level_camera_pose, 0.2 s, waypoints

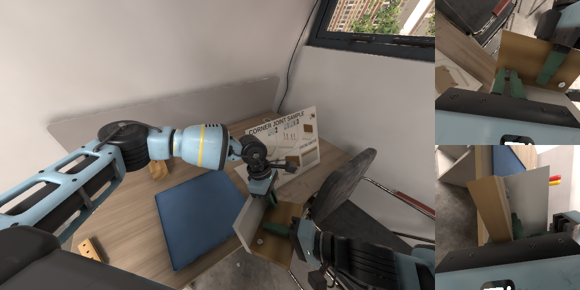R 151 470 162, -72 52 47, -42 -85 31, 18. L 181 450 236, 43 86 -29, -55 -1 -84, 13. Base. Camera 579, 0 66 76, 100 0 0
R538618290428552547458415531018 L545613309543586471445499416013 B500500500

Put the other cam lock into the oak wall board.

R537616290428551547458414528000 L545613309543586471445499416001
